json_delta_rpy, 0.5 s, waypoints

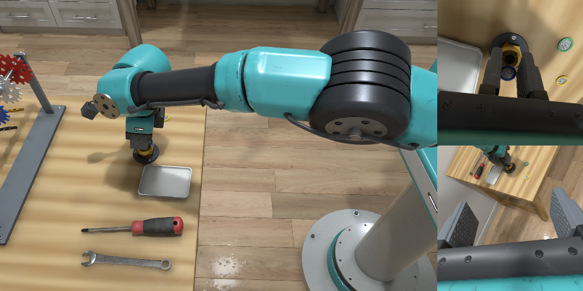R 524 -326 1127, 73 54 -42, 47 -84 -27, 94. L 798 -39 856, 20 1 -98, 3 -100 -1, 22. Camera 644 451 1437, -3 -62 -78, -100 4 1

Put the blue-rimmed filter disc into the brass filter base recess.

{"right": {"position": {"x": 0.0, "y": -0.1, "z": 0.0}}, "left": {"position": {"x": 5.5, "y": -0.8, "z": -8.2}, "rotation": {"roll": 0.0, "pitch": -0.2, "yaw": 0.0}, "grip": 0.19}}
